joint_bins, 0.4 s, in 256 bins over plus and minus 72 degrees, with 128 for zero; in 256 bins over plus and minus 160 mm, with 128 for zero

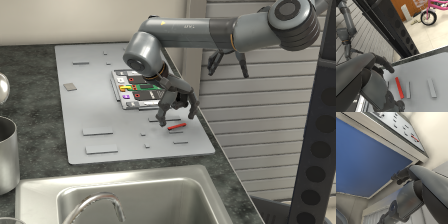R joints -40 35 -45 111 -45 -34 65, 231 -139 767, 0 0 -100, 98 17 0, 96, tips 17 -13 122, 29 106 123, 6 107 125, -18 107 121. L joints -25 57 -2 113 86 -91 -113, 252 380 854, 0 0 -100, 54 84 0, 45, tips 17 -4 121, 27 -88 122, 6 -44 75, -13 -41 66. Torso joints 781. Camera -101 1579 1546, 26 -84 -48, -94 -32 5

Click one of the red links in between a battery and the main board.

128 128 128 128 128 128 128 255 128 128 128 128 128 128 128 128 128 128 128 128 130 127 125 125 126 129 126 114 128 126 125 128 130 125 128 128 128 128 128 128 128
